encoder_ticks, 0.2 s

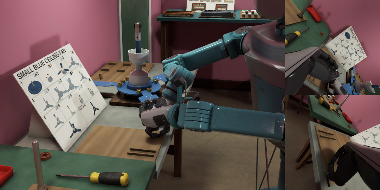R joints 86 26 -73 108 36 -86 64, 596 -54 9, 0 0 -100, 98 17 0, 2, tips 18 34 106, 19 58 107, 7 44 72. L joints 99 44 -75 75 140 -48 49, 676 103 205, -27 -96 -2, -84 22 50, 5, tips 15 -35 124, 24 -55 125, 6 -55 126. Torso joints 95. Base. Camera 1016 1044 616, -29 -89 -36, -95 32 -2
3022,2344,1216,3277,2460,1073,2781,2,18,34,106,19,58,107,7,44,72,3178,2550,1193,2906,3646,1507,2601,5,15,-35,124,24,-55,125,6,-55,126,95,0,0,2048

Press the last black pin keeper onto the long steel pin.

3026,2343,1219,3279,2465,1068,2780,0,18,36,105,20,53,106,7,44,69,3178,2550,1193,2906,3646,1507,2601,0,16,-46,121,23,-49,123,6,-48,122,95,0,0,2048
